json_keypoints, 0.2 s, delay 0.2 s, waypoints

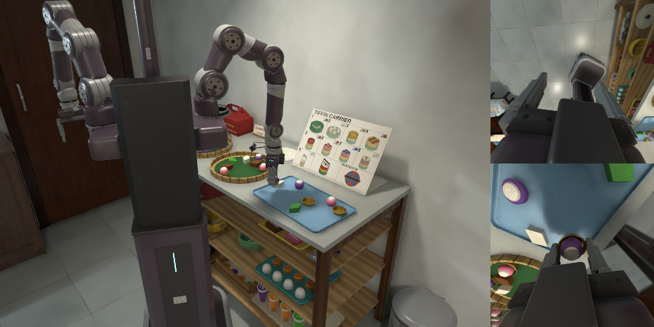R 90 -422 83, 0 1 -100, -92 39 1, 51. L 312 364 270, 0 0 -100, 27 -96 0, 94. Base. Camera -1199 -86 790, 89 -15 -43, -18 -98 -3
{"right": {"points": [90.3, -423.1, 203.0, 122.9, -435.9, 82.8, 57.1, -408.2, 83.2]}, "left": {"points": [312.8, 364.3, 389.6, 327.6, 309.1, 269.7, 297.1, 418.9, 269.5]}, "base": [0.0, 0.0, 0.000]}

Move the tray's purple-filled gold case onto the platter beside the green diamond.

{"right": {"points": [177.9, -377.4, 208.7, 209.5, -390.7, 88.6, 145.9, -362.6, 88.8]}, "left": {"points": [313.2, 364.3, 389.5, 328.0, 309.0, 269.6, 297.5, 418.9, 269.4]}}
